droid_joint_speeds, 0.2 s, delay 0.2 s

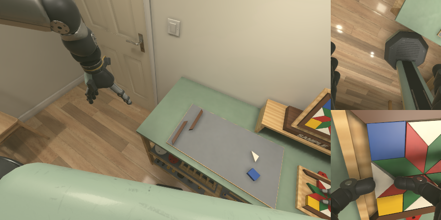R joints 67 91 -117 63 -42 30 2, 244 -737 26, 7 15 -99, 35 92 16, 22, tips 0 -22 129, 23 82 143, 0 18 130, -23 82 143. L joints -31 134 33 127 -61 25 -112, 426 286 321, 0 0 -100, 0 -100 0, 126, tips 0 76 145, 23 -74 147, 0 -74 147, -23 -74 147. Torso joints 866. Base. Camera 125 10 732, 57 10 -82, 17 -99 0

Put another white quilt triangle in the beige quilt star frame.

[-0.01, -0.01, -0.01, -0.01, 0.02, 0.01, 0.01, 0.94, 0.000, -0.005, 0.002, 0.000, 0.000, 0.000, 0.000, 0.000, 0.000, 0.000, 0.000, 0.000, 0.00, 0.00, 0.00, 0.00, 0.00, 0.00, 0.00, 0.00, 0.000, 0.000, 0.000, 0.000, 0.000, 0.000, 0.000, 0.000, 0.000, 0.000, 0.000, 0.000, 0.000, 0.000, 0.000, 0.00]
